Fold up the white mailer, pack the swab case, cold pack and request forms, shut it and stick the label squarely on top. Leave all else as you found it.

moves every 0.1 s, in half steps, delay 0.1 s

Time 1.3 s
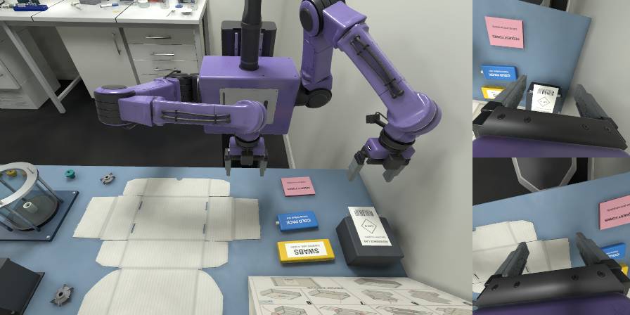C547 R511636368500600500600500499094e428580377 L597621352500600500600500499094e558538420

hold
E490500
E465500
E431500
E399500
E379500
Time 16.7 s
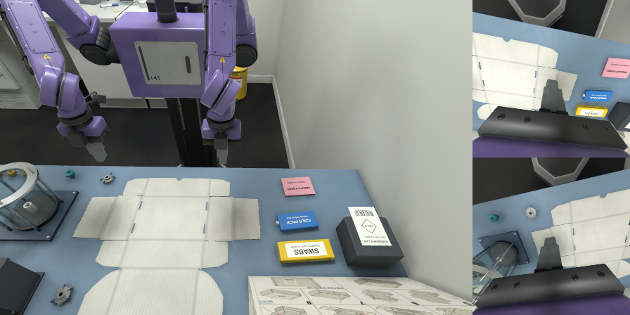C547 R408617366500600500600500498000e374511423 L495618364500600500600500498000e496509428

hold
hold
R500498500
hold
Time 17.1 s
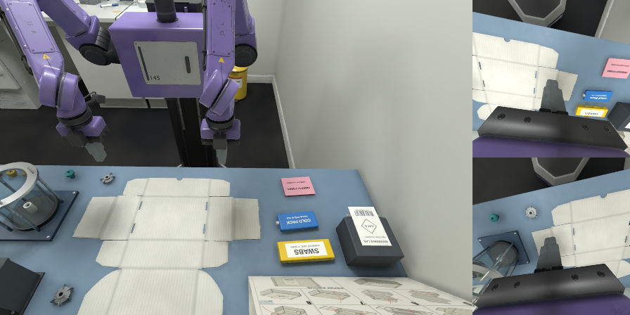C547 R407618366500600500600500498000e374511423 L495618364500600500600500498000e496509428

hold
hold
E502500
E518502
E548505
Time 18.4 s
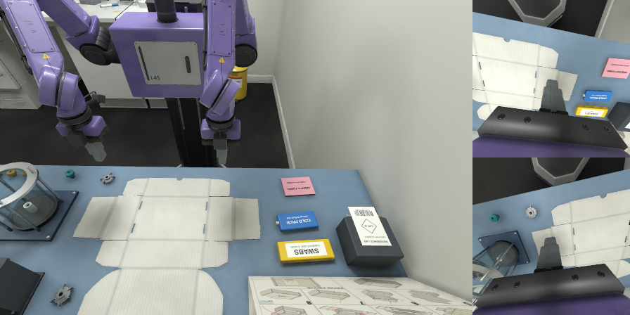C547 R407617366500600500600500498000e374511423 L495618364500600500600500498000e496509428

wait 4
R498500498498498500500
R497500492494496501500
R492500483488490503500
R489500473481484504500e491500505
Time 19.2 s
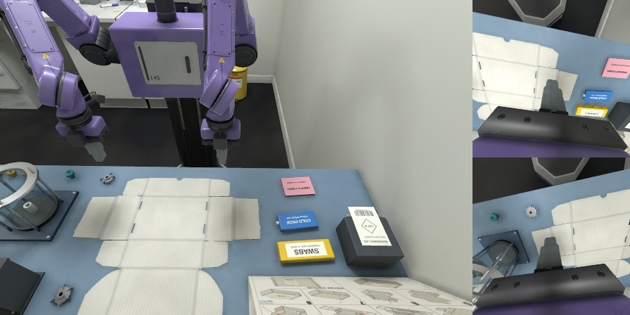C547 R407617365500600499600500499000e374511423 L495618364500600500600500498000e496509428

R488498462473478503500e483500506
R489496454468470502500e479500510
R494490449461464503500e478498512
R501486444455456503500e476500515
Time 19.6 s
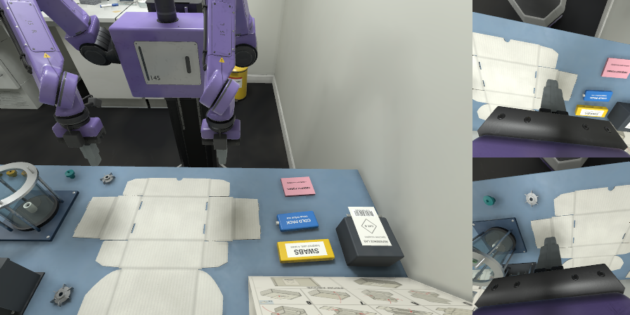C547 R405617360499599486600502509000e372511424 L495618364500600500600500498000e496509428

R515478443450448500500e474500517
R531470445448440496500e470500519
R550462456446430494500e469500520
R568456472445422489500e467500522
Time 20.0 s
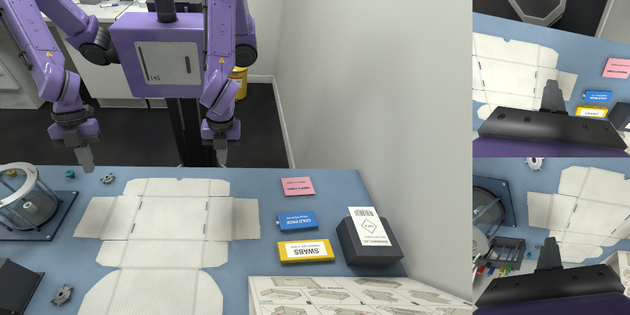C547 R407614351506592461593509535000e368511427 L495618364500600500600500498000e496509429

R589450495445414485500e465502524
R608446525450408480500e463504524
R618446558459404475500e465504522
R616454589471406470500e470504519
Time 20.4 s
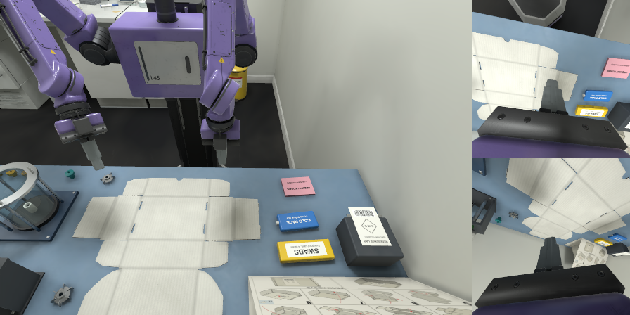C547 R420607348534576445570519569000e362512430 L495618364500600500600500498000e496509428

R602468609493418471500e478504513
R576486606515438476500e489504505
R546502588534462484500e502502498
R521514563547484492500e513498490
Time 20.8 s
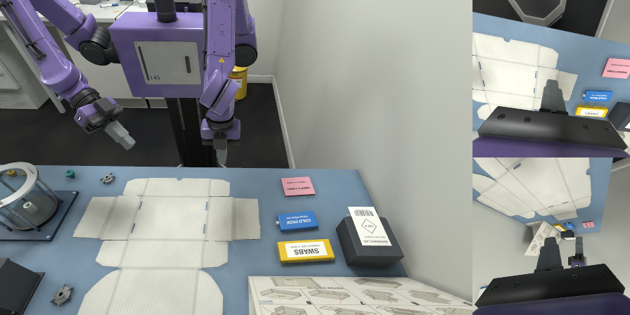C547 R437600363568563462534519592000e358512433 L495618364500600500600500498000e496509428

R503522541554502500500e520496486
R491526525557514509500e524496483
R484530514557522515500e526496483
R479530508556528519500e528496483
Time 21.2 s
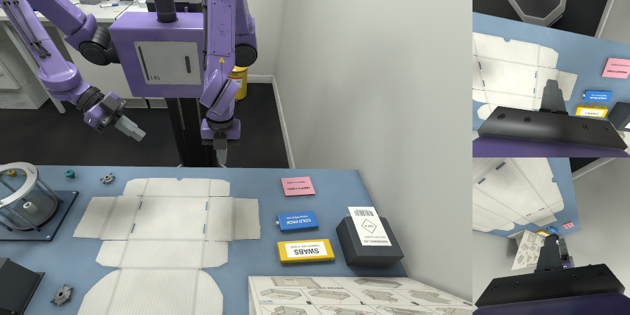C547 R439603372571568484529492595000e361512431 L495618364500600500600500498000e496509428

R473532505554534523500e528498483
R468532502551538526500e528498485
R464532500547540530500e526498485
R460530497542542533500e528498485
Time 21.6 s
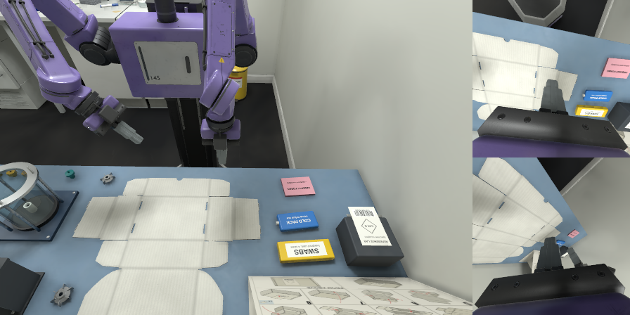C547 R435608373561579495547469583000e365511429 L495618364500600500600500498000e496509429

R457528493538544535500e526498485
R455526491532546536500e526498487
R453524488528548538500e526500487
R454520484524548537500e526500487
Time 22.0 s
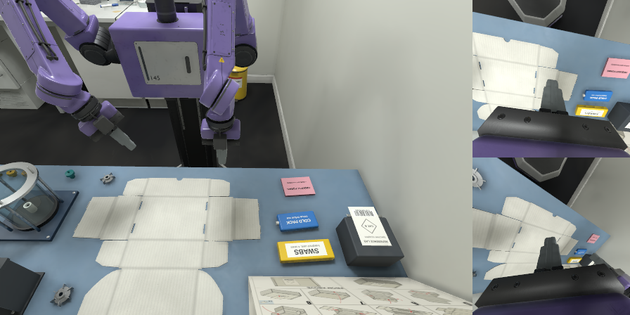C547 R428613372545589502571463561000e369511426 L495618364500600500600500498000e496509429

R452518482518546536500e524500487
R454514480514544536500e522500488
R456512481508542533500e519500490
R460508481506540531500e519500492
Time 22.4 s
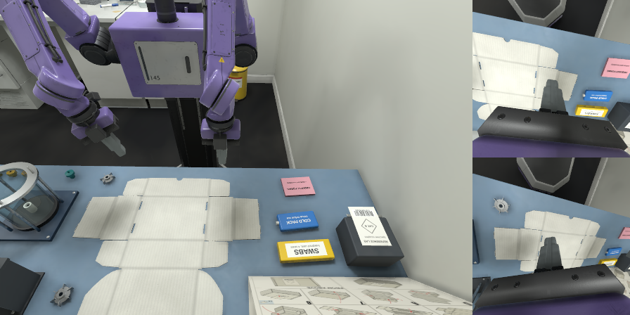C547 R421616369526596504590474536000e373511424 L495617364500600500600500498000e496509428

R462506481503538527500e517500494
R466502482501534524500e515500494
R470502482499530522500e513500495
R476500485498524518500e511500495
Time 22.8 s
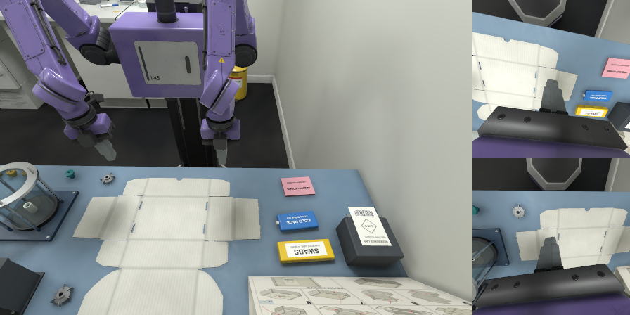C547 R414618366511599502598489514000e376511423 L495618364500600500600500498000e496509428

R479500487496520514500e510500497
R485498490497514512500e506500499
R489500495499510508500
hold
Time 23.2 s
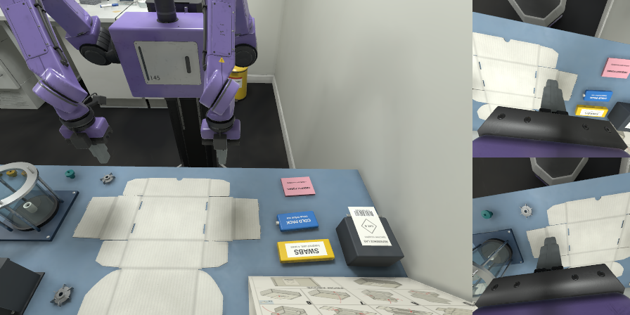C547 R410618364502600500600498502000e377511422 L495618364500600500600500498000e496509428

hold
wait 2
L500500502
L497504508504500500500e513500495
L494510519510502501500e534498488
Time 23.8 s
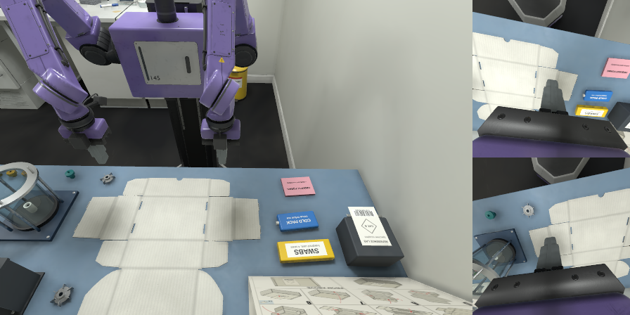C547 R410618363500600500600500500000e377512422 L495618364500600500600500498000e496509429

L488514531516504502500e561500477
L488516537520506502500e586504470
L488514537520508502500e609512467
L492510529516508502500e625522465
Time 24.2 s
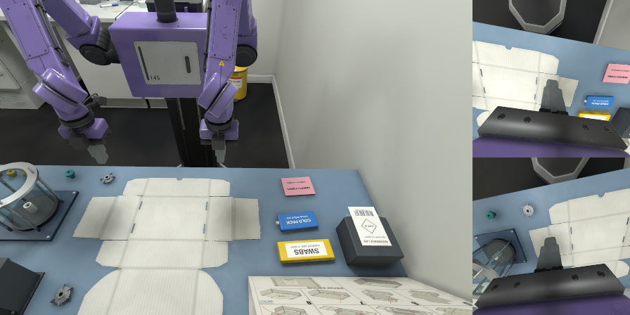C547 R410618363500600500600500500000e377511422 L493619367500600506600500497000e504509426

L498504518510506499500e637534466
L506496499500504498500e641544471
L514492482492498499500e636554476
L520486466484494498500e625556485
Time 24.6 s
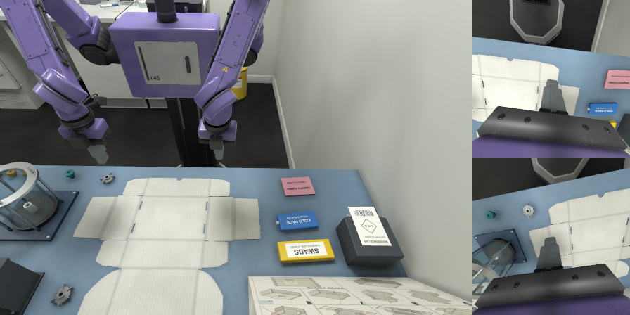C547 R410618363500600500600500500000e377512422 L492621371500599515600501493000e525514420

L523486460480490500500e606556493
R500500500 L521486458480490500500e585550498
L518488466482490500500e560538501
L513492479e536524502
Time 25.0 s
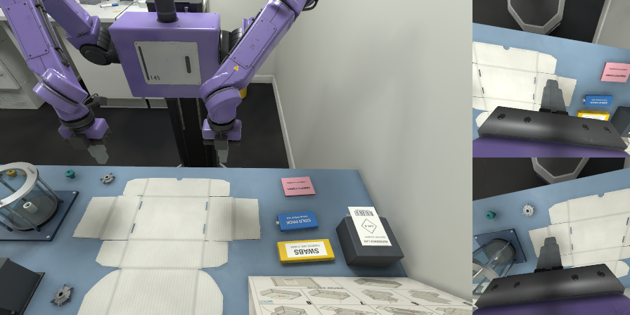C547 R410618363500600500600500500000e377512422 L496619366500600505600500496000e543523419

L505496491494496499500
hold
hold
hold
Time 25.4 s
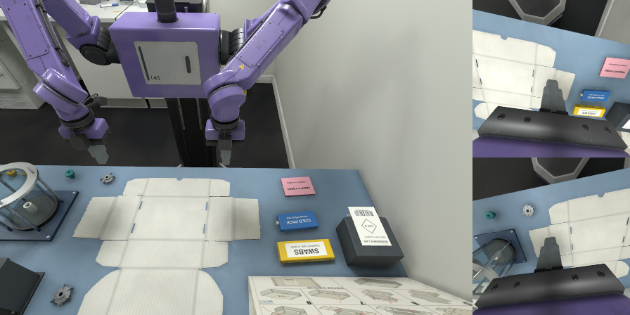C547 R410618363500600500600500500000e377512422 L497618363500600500600500500000e548526419

hold
R497518461 L484516464500500502500
R493538425 L469534426
R487556390 L453552392
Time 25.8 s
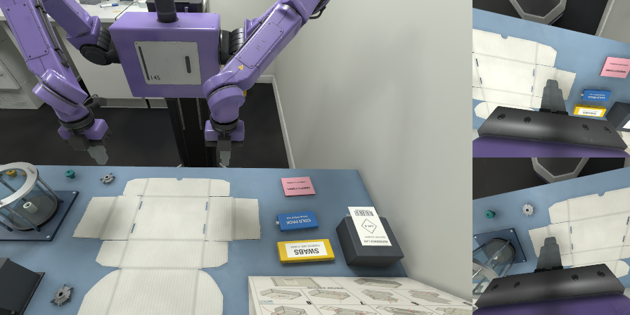C547 R410618361500600500600500500000e378512421 L496618361500600500600500500000e547526418

R485564377500500500500 L446560379502500504500e431556403
R485564377 L444560378e433568407
R486560381 L448558383e434580413
R488560384 L449556385498502504500
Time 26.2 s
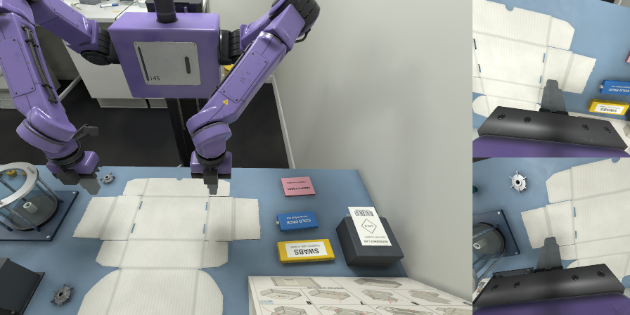C547 R407629342500600501600500499000e380523406 L488628342498600501600502500000e536533403

R488564384 L449560385498502504500
R487578392 L451574389
R489592406 L455590402498500504500
R492608435 L468608430498500504500
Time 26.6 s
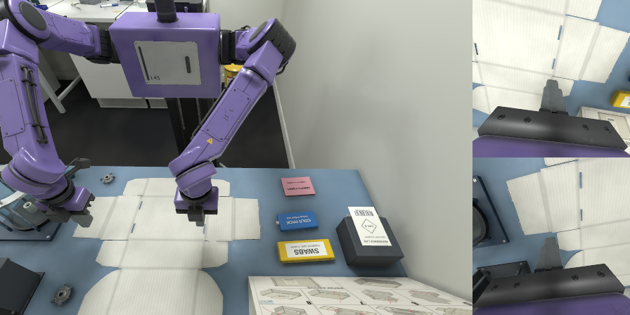C547 R405639323500600501600500499000e383539393 L480638323497600501600503499000e524548390

R497614459496502500500 L481618457497500506500
R498598482 L492602481
R501570492 L497572492
R500536498 L498538498
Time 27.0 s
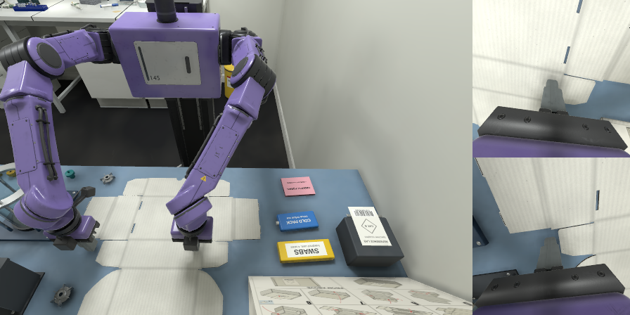C547 R405657317500600500600500499000e386557386 L477656316495600501600506499000e514565385

hold
hold
hold
R500506500 L502506500
R502502500502498500500
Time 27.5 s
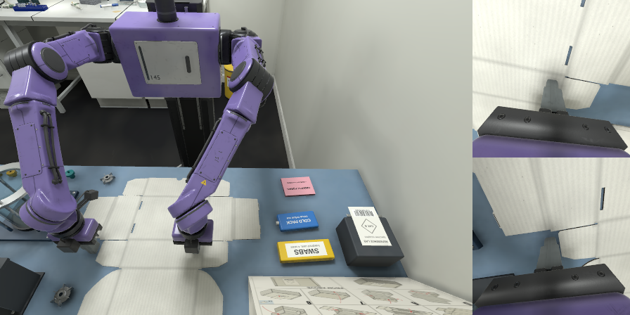C547 R405659316500600499600500498000e386559385 L477658316494600500600506499000e513568384

R514500500 L502508498
R526500499
R528498499
R518496498 L502508498500498500500
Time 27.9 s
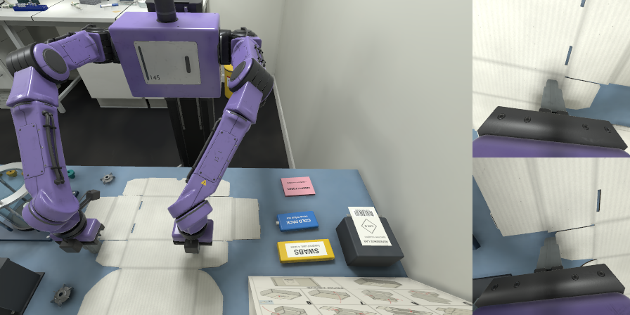C547 R407659317500600500600500499000e387560385 L477658316494600500600506499000e513568384

R514484498498500496500 L500508500
R512470497499500494500
R518456498499500490500
R524448499499500488500e479472506
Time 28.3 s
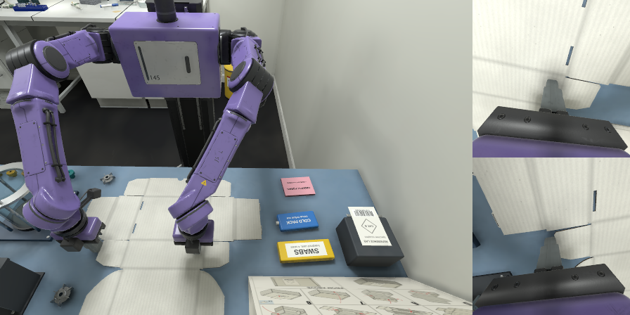C547 R408656316501600499600499499000e388558385 L477658316495600500600505500000e513568384

R536446498500500486500
R546446500499500488500
R561452499501500490500
R573460499
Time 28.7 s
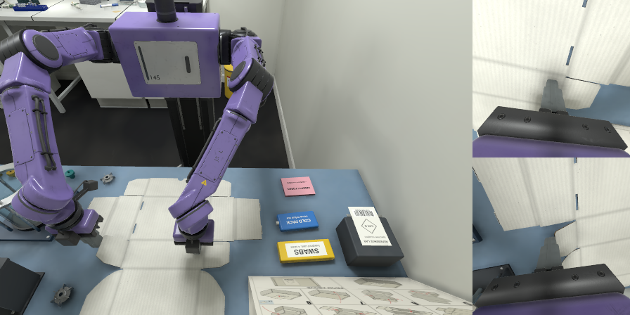C547 R412647316507600499600493499000e385554387 L477658316495600500600505500000e513568384

R581476500
R581490498
R579506499
R573524499
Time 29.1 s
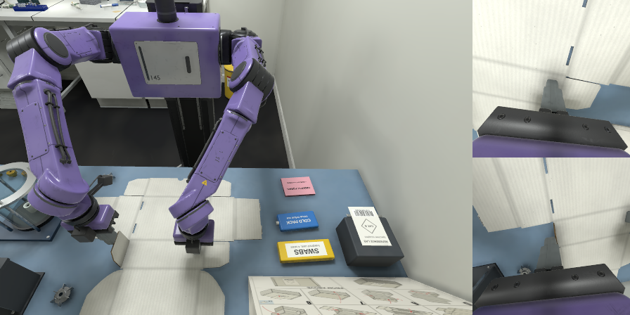C547 R425643316508600500600492499000e391553387 L477658316495600500600505500000e513568384

R555548499
R536568498
R514576500500500504500
R502572500499500506500
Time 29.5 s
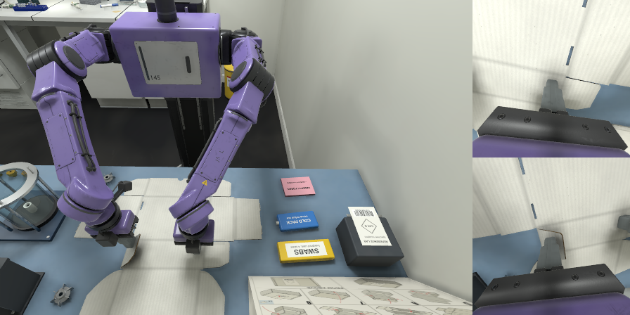C547 R434650316509600500600491499000e398559386 L477658316495600500600505500000e513568384

R496550500499500506500
R498522498
R504472497500500498500
R512434497501500494500
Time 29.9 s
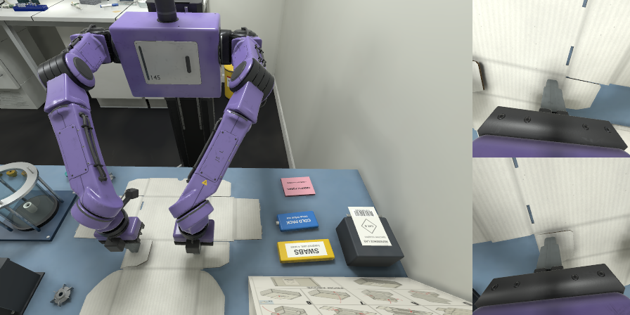C547 R434657316506600500600494499000e400566385 L477658316495600499600505500000e513568384

R521394496
R522390499
R520454500
R516536500 L498504502
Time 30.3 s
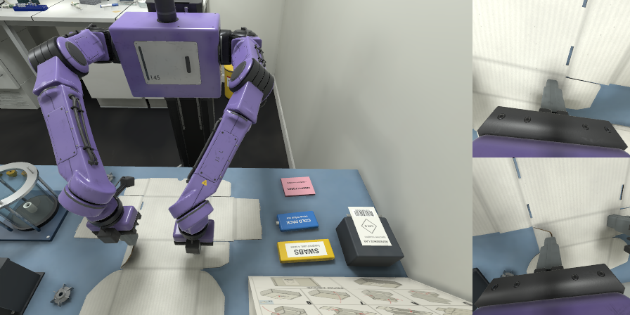C547 R437642316509600499600491499000e400557387 L477658316495600500600505500000e513568384

R508596499 L500492502501500494500
R502608498 L506480501501500490500e500488502
R498580500 L526476499501500490500
R500550502 L550478500
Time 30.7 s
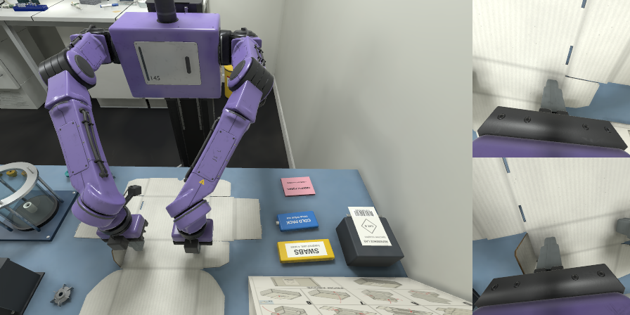C547 R438655316509600500600491499000e402564386 L477657316498600500600502500000e513567384

R500522502 L568484502500500498500
R502510500498500500500 L576490501
L577496499
L577502497
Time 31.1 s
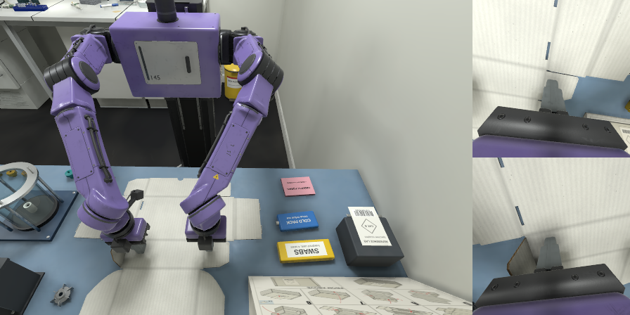C547 R438658316508600499600492499000e402568385 L488654316500600500600500500000e518564385

L577506497
L573508499
L559518499
L541526497
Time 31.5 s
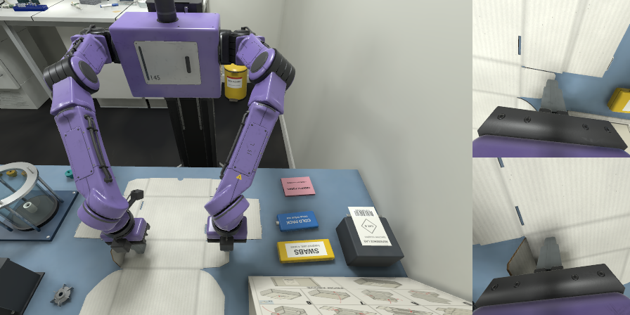C547 R438658316508600499600492499000e402568385 L500655316499600500600501500000e525563386

L520528498
L506522497
L486512498
L474506499
